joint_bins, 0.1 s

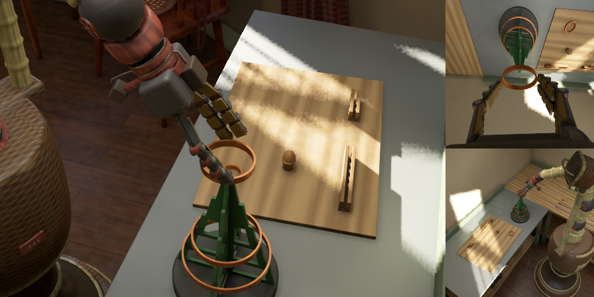R joints -13 -3 10 119 27 24 -43, 564 177 333, 45 30 -84, -55 83 0, 85. Torso joints 172. Camera 969 -324 963, -46 55 -70, 76 65 1

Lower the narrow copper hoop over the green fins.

128 130 134 129 139 121 116 148 128
